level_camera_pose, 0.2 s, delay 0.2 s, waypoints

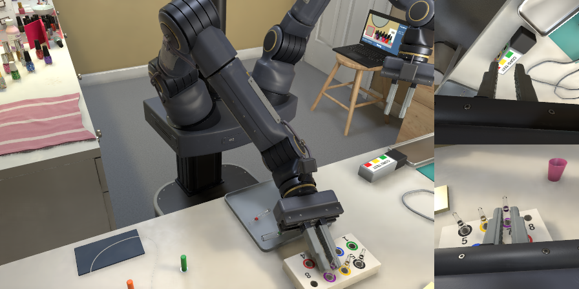R 191 507 385, 25 35 -90, -96 0 -26, 10. L 430 426 759, -17 94 -30, 87 0 -49, 22. Camera 558, 0 57 82, 100 -1 0
R548627346525535410404500474010 L607606440483594470587500451022

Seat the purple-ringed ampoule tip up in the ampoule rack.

R548629346525535410404500474007 L608606440
